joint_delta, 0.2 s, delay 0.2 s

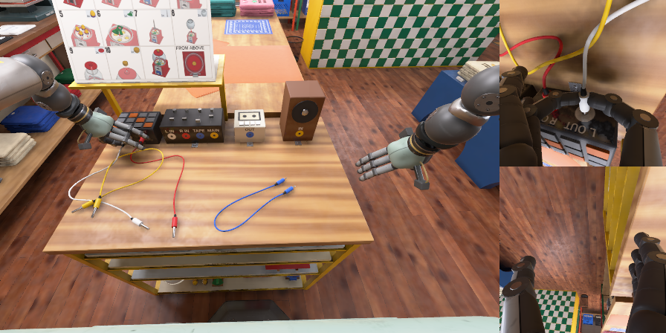R joints 126 72 -124 120 -77 -9 45, 500 -415 81, 31 -12 -94, 2 99 -12, 126, tips 0 -75 145, 23 74 147, 0 74 147, -23 74 147. L joints 101 48 -117 56 -62 33 7, 669 431 36, 19 -32 -93, 15 94 -29, 7, tips 0 14 129, 23 -78 145, 0 -10 131, -23 -77 145. Torso joints 620. Base. Camera 129 -1 543, 64 -2 -76, -2 -100 0

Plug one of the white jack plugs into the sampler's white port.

R498497499497502500499500i500500500m500500500r500500500 L491494509483533497486493t500480486i500500500m500530475r500500500 B500500500
